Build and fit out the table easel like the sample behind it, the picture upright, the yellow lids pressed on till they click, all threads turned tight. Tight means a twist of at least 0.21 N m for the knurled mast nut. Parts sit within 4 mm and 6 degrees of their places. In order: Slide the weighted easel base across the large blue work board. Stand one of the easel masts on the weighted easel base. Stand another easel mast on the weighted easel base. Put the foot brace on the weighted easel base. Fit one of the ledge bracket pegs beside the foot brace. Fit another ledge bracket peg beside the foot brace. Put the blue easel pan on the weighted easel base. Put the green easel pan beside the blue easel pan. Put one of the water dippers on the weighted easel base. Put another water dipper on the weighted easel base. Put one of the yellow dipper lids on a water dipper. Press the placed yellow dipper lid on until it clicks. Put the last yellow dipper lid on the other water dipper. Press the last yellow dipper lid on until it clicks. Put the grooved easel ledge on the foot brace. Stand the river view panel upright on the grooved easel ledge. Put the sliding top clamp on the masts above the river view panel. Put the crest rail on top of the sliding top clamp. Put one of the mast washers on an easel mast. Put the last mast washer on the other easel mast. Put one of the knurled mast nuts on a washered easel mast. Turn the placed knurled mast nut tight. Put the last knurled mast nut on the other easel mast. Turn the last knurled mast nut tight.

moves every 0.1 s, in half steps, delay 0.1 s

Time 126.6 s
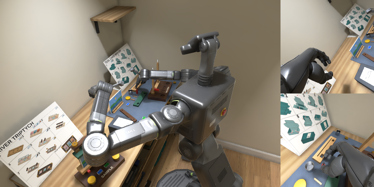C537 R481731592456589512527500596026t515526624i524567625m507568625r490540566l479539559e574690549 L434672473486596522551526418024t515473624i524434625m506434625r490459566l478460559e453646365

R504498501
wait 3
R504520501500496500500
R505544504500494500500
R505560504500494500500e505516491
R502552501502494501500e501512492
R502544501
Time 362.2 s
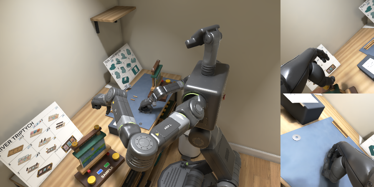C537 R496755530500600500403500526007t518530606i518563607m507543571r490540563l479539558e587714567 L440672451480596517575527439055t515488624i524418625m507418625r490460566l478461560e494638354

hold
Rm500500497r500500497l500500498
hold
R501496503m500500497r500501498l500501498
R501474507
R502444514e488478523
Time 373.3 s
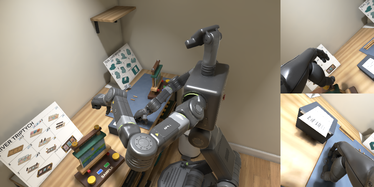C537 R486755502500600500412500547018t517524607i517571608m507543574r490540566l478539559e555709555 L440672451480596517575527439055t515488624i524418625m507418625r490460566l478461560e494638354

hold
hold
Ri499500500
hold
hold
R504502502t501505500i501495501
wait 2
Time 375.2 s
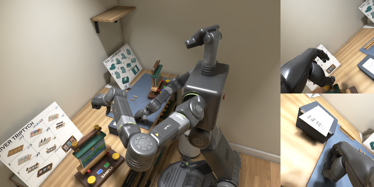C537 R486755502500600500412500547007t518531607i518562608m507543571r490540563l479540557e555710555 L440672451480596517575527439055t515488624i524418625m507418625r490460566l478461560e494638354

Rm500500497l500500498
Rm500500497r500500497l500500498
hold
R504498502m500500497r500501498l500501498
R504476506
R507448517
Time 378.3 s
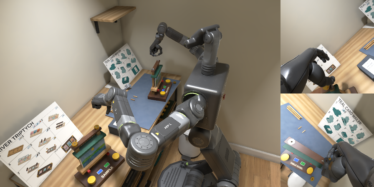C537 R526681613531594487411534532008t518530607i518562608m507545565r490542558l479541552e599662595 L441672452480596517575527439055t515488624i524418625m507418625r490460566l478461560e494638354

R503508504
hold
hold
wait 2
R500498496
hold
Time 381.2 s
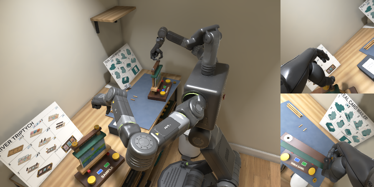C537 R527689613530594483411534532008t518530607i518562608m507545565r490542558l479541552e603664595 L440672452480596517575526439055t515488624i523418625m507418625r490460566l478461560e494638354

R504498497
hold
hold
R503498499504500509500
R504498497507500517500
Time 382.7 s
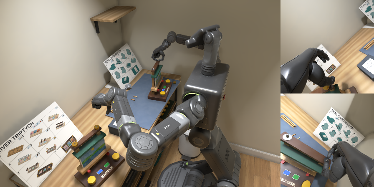C537 R527692614500600493406503533008t518531607i518562608m507545565r490542558l479541552e624658591 L441672452480596517575527439055t515488624i524418625m507418625r490460566l478461560e494638354

hold
Rt499503499i501496498
Rt500501499i500498499
Rt500499500i500501500
Ri500502500
Rt500497500i500503500
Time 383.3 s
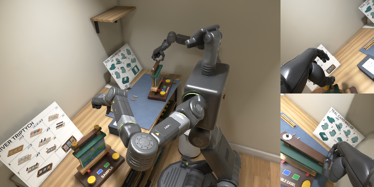C537 R527692614500600493406503533008t518530607i518562608m507545565r490542558l479541552e624658591 L441672452480596517575527439055t515488624i524418625m507418625r490460566l478461560e494638354

Rt499495500i499506500m500499503r500500502l500499502
Rt499494501i499507500m500499505l500500503
Rt499496500m500499507r500498506l500499503
Rm499500506r500499505l500499502
Rr500499505l500500502
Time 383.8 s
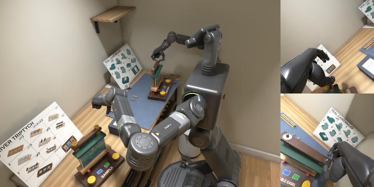C537 R527692614500600493406503533018t517524607i517570608m507543570r490541561l478541555e624658591 L441672452480596517575527439055t515488624i523418625m507418625r490460566l478461560e494638354

Rl500500502
Rm500500501
Rl500500502
hold
Rr500500501l501499502
hold
R498490499
R500474500
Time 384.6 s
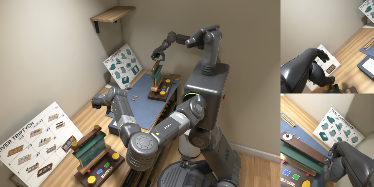C537 R527692614500600493406503533019t517523607i517571608m506544574r490540566l479539559e624658591 L441672452480596517575527439055t515488624i524418625m507418625r490460566l478461560e494638354

R500462500
R501462498
R499472497
R499484497
hold
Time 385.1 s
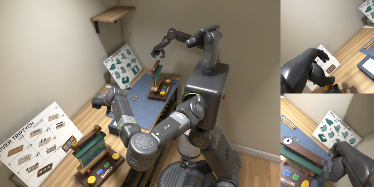C537 R527685614500600493406503533019t517523607i517571608m506544574r490540566l479539559e622659592 L441672452480596517575527439055t515488624i524418625m507418625r490460566l478461560e494638354

R500498500
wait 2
Rt501498503i499503505m500500504
Rt501489513i500514514m499504522
Rt502477517i503526516m499527543
Rt498469511i506527509m500552544
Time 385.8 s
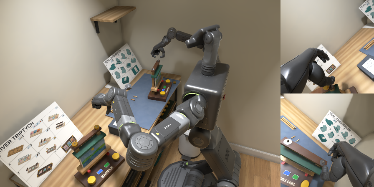C537 R527684614500600493406503533025t518520612i516576616m506543582r490540566l479539559e622659592 L441672452480596517575527439055t515488624i524418625m507418625r490460566l478461560e494638354

Rt498476504i503518502m501555527
Rt498488500i504505500m501533507
Rt499496499i503503499m501516499
Rm501507499
hold
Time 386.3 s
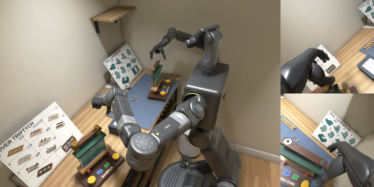C537 R527684614500600493406503533096t516488623i523604625m506602625r490540566l479539559e622659592 L441672452480596517575527439055t515488624i524418625m507418625r490460566l478461560e494638354

R505496503498504499500t500506501i500492501m500494500
R521486511496514498500t500512501i500486501m500487500
R539484520495526497500t500514501i500484501m500487500
R553504523495540497500i500486500m500488500
R562534520496548495500i500487500m500488500
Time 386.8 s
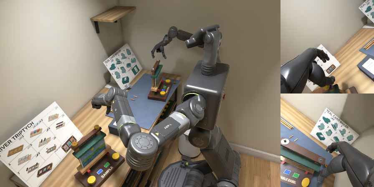C537 R531683616501600491409504542080t515498624i524592625m507594625r490540566l479539559e624657591 L441672452480596517575527439055t515488624i524418625m507418625r490460566l478461560e494638354

R563562517500554496500i500487500m500488500
R562582511504556497500t499502498i500495500m500488500
R557598507506556496500t499508499i500495500m500495500
R555604503506556496500t500512500m500495500
R553612502506556496500t500512500
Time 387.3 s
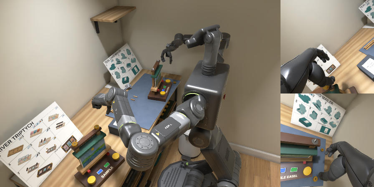C537 R546699620499600491437506577055t515507624i524577625m506577625r490540566l479539559e638644585 L441672452479596517575527439055t515488624i524418625m507418625r490460566l478461560e494638354

R550614503506556496500t500506500i500497500m500495500r500500499
R548616502506554496500t500499500i500500501m500499500
R544610502508550497500t500502500i500501500
R538598501507542499500t501512499i499495499m500495499r500500499l500500499
R530586502505534498500t500501500i500500499m500501500
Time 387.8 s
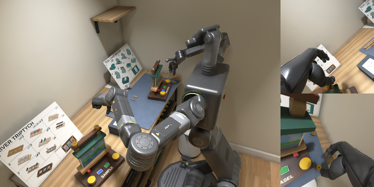C537 R559727620499600497478503598043t515516624i524574626m506574625r490540566l479539559e636647586 L441672452479596517575527439055t515488624i524418625m507418625r490460566l478461560e494638354

R520566501504522497500t500499500i500501500m500501500r500500501l500500501
R512550499503514499500l500500501
R503526499t500499500
hold
hold
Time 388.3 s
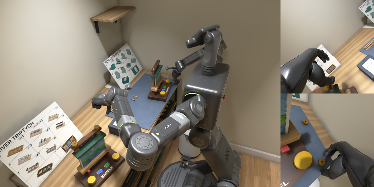C537 R564743621500600500497500600040t515519624i524574625m507574625r490540566l479539560e632655588 L441672452480596517575527439055t515488624i524418625m507418625r490460566l478461560e494638354

hold
R500498500
R499502502
R496512503
R494522504
R494526504
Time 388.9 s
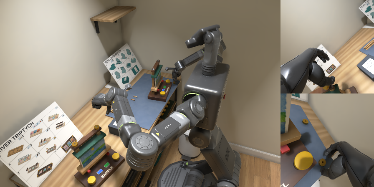C537 R563745621500600500497500600040t515519624i524574625m507574625r490540566l479539560e632655588 L441672452479596517575527439055t515488624i524418625m507418625r490460566l478461560e494638354

R495524504
R497518501
R498512499
hold
hold
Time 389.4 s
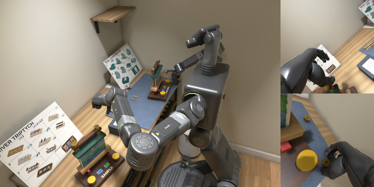C537 R563750622500600500497500600040t515519624i524574625m507574625r490540566l479539560e630659589 L441672452480596517575527439055t515488624i524418625m507418625r490460566l478461560e494638354

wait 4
R499498502
hold
hold
R498498499
hold
Rt500504500i500497500m500497500
Rt500509500i500491500m500491500
Rt500512500i500489500m500489500
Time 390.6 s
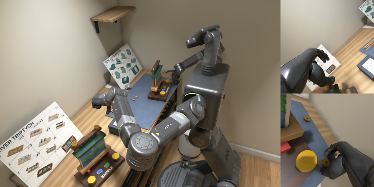C537 R563750622500600500497500600039t515520624i524573625m507573625r490540566l479539560e630659589 L441672452480596517575527439055t515488624i524418625m507418625r490460566l478461560e494638354

Rt500505500i500495500m500496500
Rt500504499m500499499r500500499l500500499
Rt500508498i500499499m500497498r500500497l500500497
Rt501511497i499496499m499494498l501500497
Rr500500497
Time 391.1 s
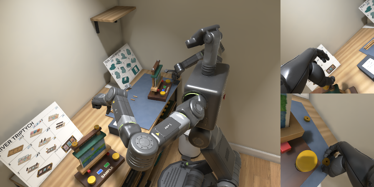C537 R563750622500600500497500600023t515528624i524565625m507567625r491540565l479539559e630659589 L441672452480596517575527439055t515488624i524418625m507418625r490460566l478461560e494638354

Rt500510498i499495499m500492498r500500497l501501498
Rt499507498i500497499m500493498l500500498
Rt499506498m500494498r499500497l500500498
Rt499506498r499500497l500500498
Ri500499500l500501498
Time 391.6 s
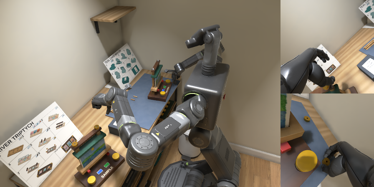C537 R563750622500600500497500600021t516529624i523563625m506566625r490540561l479540555e630659589 L441672452480596517575527439055t515488624i524418625m507418625r490460566l478461560e494638354

Rt499507499r500501497l500501498
R499478497498494499500
R500450496498488499500
R501434494499474502500r500501499l500501499
R501436489497456505500
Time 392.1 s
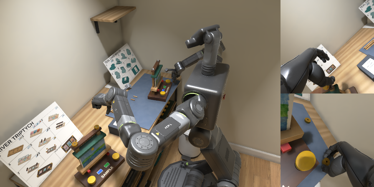C537 R563746622500600500493500600021t515528624i524564625m506566625r490541557l478541552e631656588 L441672452480596517575527439055t515488624i524418625m507418625r490460566l478461560e494638354

R502442487495444506500t499509497i499498499r500501499l500501499e540426475
R503446486495440506500t499510497i499497499m500494498r500501499e537430472
R503454486495440506500t500511497m500493498r500502499e530440473
R503460486493440505500
R501466489495450506500
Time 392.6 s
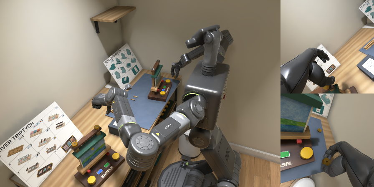C537 R563732619497600495450502587020t515529624i523563625m506566625r490542556l478542551e640639583 L441672452480596517575527439055t515488624i524418625m507418625r490460566l478461560e494638354

R499474493497462505500
R499480493498470504500t499507499i500498500m500494498
R499482493497472501500t499506499i500499500e480458499
R499482493497474501500e485472499
R498480495498474504500e507496495
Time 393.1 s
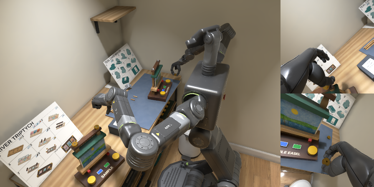C537 R563726616496599491424503565021t515529624i523563625m506566625r490543556l478542551e639628580 L441672452479596517575527439055t515488624i524418625m507418625r490460566l478461560e494638354

R495480493498472504500e527524491
R494478490496470503500
R494480486496468503500
R489470483496458503500
R481458477495446502500
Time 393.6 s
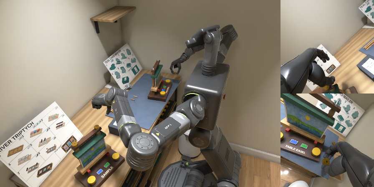C537 R563721614496599488411502545021t515529624i523563625m506566625r490543556l478542551e644632578 L441672452480596517575527439055t515488624i524418625m507418625r490460566l478461560e494638354

R469448473494440504500
R464444470495438502500
R456440464496438500500t499508498
R447436459496438500500t500510497i500497499m500493497
R432430452495440497500t500511497
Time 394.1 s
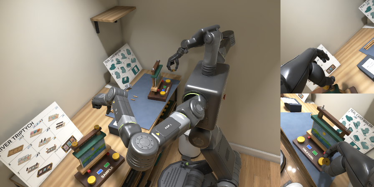C537 R556709607502599483400501496021t515529624i523563625m506566625r490543556l478542551e643642581 L441672452479596517575527439055t515488624i524418625m507418625r490460566l478461560e494638354

R421424448496440495500
R412420444496444494500
R405418440496446494500m500492497
R403420439497448492500
R401424438499448493500e329528518
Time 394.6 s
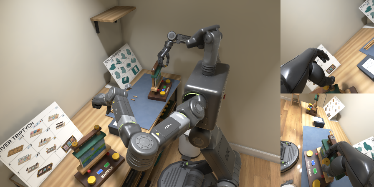C537 R537690595513598483414503449020t515529624i524563625m506566625r490543556l478542551e619660592 L441672452479596517575527439055t515488624i524418625m507418625r490460566l478461560e494638354

R409434440499452493500
R420448446499458493500
R444480460498468495500e409488489
R464506475499478497500e450486492
R486514488
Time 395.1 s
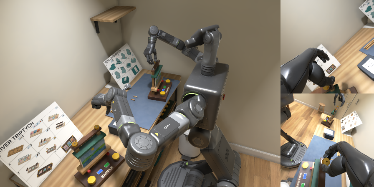C537 R515676582524596489440506420020t515529624i524563625m506566625r490543556l478542551e583662594 L440672452480596517575526439055t515488624i524418625m507418625r490460566l478461560e494638354

hold
hold
hold
hold
hold
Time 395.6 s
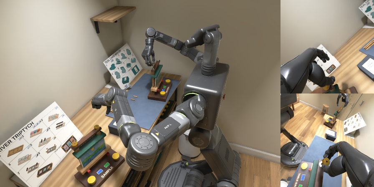C537 R513678581525596490444506418020t515529624i524563625m506566625r490543556l478542551e581661593 L440672452480596517575527439055t515488624i524418625m507418625r490460566l478461560e494638354

hold
R504498500
hold
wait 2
R501506498
R502514496501500503500
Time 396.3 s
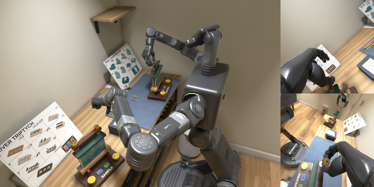C537 R514679581525596490444506418020t515529624i524563625m506566625r490543556l478542551e581661593 L440672452480596517575527439055t515488624i524418625m507418625r490460566l478461560e494638354

R504518497
R504516497
R503512499
R503510499
R503504499
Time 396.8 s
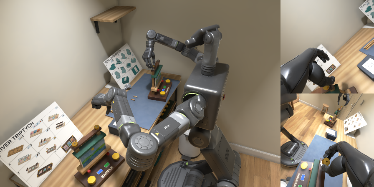C537 R514683580524597490444506418020t515529624i524563625m506566625r490543556l478542551e583663594 L440672452480596517575527439055t515488624i524418625m507418625r490460566l478461560e494638354

R505502498
R508500497501500507500
R511500497504500513500
R513500496508500524500
R513500496511500531500
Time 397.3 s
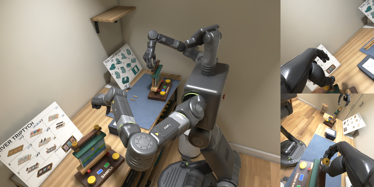C537 R515684580518598492443504418020t515529624i524563625m506566625r490543556l478542551e586664594 L440672452480596517575526439055t515488624i524418625m507418625r490460566l478461560e494638354

R511502497511500531500
R506502496510500525500
R503504499505500516500
R500504500
hold
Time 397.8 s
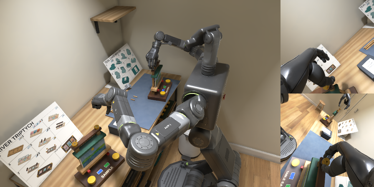C537 R516685580498600500443498418020t515529624i524563625m506566625r490543556l478542551e598665595 L441672452480596517575527439055t515488624i524418625m507418625r490460566l478461560e494638354

hold
R501500498
hold
hold
R500500500
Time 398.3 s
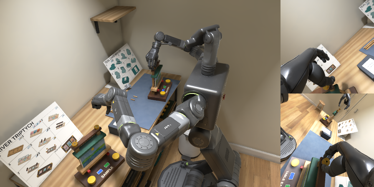C537 R516686580498600499443498418020t515529624i524563625m506566625r490543556l478542551e599665595 L440672452480596517575527439055t515488624i524418625m507418625r490460566l478461560e494638354

R497502501500502500500
R497500501500514500500
R500500500500534500500
R501500498500564500500
R502500496500588500500
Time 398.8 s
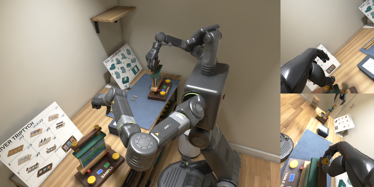C537 R515686580498600500431498428020t514529624i524563625m506566625r490543556l478542551e601665595 L440672452480596517575527439055t515488624i524418625m507418625r490460566l478461560e494638354

R502500496500600500500t502511497i499498500
R499500497500602500500
R497500496500602500500
R496500498500602500500e495490502
R496500498499604502500
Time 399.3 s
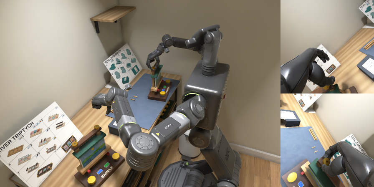C537 R515686579499600502400499505020t515529624i524563625m506566625r490543556l478542551e613661594 L441672452480596517575527439055t515488624i524418625m507418625r490460566l478461560e494638354

R496500500499604502500
R496500500500604500500
R496500500500598500500
R497500501500564500500
R499500502501528498500
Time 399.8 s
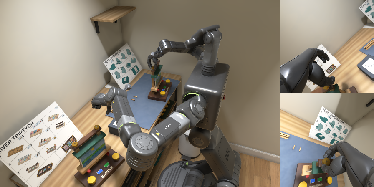C537 R514686579499600502437498578020t515529624i524563625m506566625r490543556l478542551e598663595 L441672452480596517575527439055t515488624i524418625m507418625r490460566l478461560e494638354

Rt500508498i499498499m500493497
Rt500506499i499499500m500494498
hold
Rt500507498
Ri500499499
Re505484503
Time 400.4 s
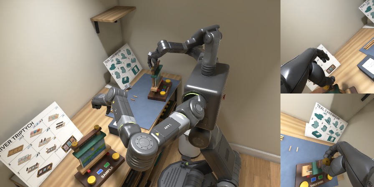C537 R514686580500600503442498582021t515529624i523563625m506566625r490543556l478542551e594664595 L441672452480596517575527439055t515488624i524418625m507418625r490460566l478461560e494638354

Re513464505
Re512458504
Re514454503
Re514456503
Re511456501 Le502494501
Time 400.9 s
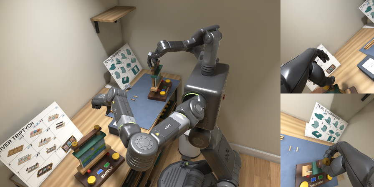C537 R514686580500600503442498582021t515529624i523563625m506566625r490543556l478542551e596656595 L441672452480596517575526439055t515488624i524418625m507418625r490460566l478461560e494638354

Re510460498
Re510460498
Re508460497
Rt499507499e505460496
Re505460496 Le498506499
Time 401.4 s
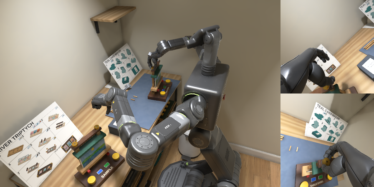C537 R514686580500600503442498582021t515529624i523563625m506566625r490543556l478542551e599646595 L441672452480596517575527439055t515488624i524418625m507418625r490460566l478461560e494637354

Re505458494
Rt500507498e508456493
Re505458491
hold
hold
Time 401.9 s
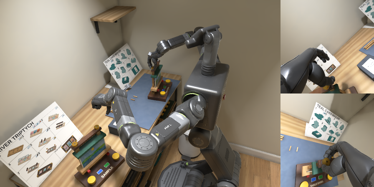C537 R514686580500600503442498582021t515529624i523563625m506566625r490543556l478542551e600635594 L441672452480596517575527439055t515488624i524418625m507418625r490460566l478461560e494638354

hold
R501500503497498501500t500505499m500496499
R503500504495494502500t500502500i500499500m500499500
R503500504496486500500t500499500i500501500m500501500
R503500504498472499500t500499500i500502500
